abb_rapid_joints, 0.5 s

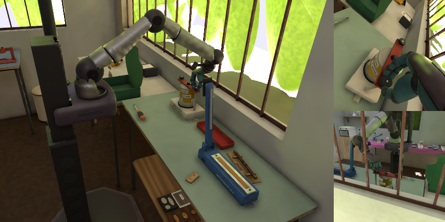R joints 0 57 -14 63 49 76 -120, 635 36 200, 0 0 -100, -4 100 0, 22, tips 14 28 124, 24 65 125, 6 65 124, -10 40 63, -21 39 57. Torso joints 775. Base. Camera -115 -1079 803, 39 77 -50, 90 -44 3
MoveAbsJ [0.3,57.4,-13.6,62.9,49.5,76.3,-120.5], vmax, fine, tool0;
g_MoveTo 21.8;
Set_thumb [14.2,28.1,124.1];
Set_index [24.4,64.9,125.4];
Set_middle [6.1,65.0,124.5];
Set_ring [-9.8,40.2,63.2];
Set_little [-20.8,39.4,57.1];
Set_torso [774.6];
Set_base [0.0,0.0,0.0];

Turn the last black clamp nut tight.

MoveAbsJ [-10.9,42.4,-19.3,94.1,74.4,28.4,-87.4], vmax, fine, tool0;
g_MoveTo 6.8;
Set_thumb [17.5,47.5,118.1];
Set_index [22.0,55.1,122.2];
Set_middle [6.1,59.3,122.4];
Set_ring [-9.7,40.6,57.8];
Set_little [-20.9,40.0,52.9];
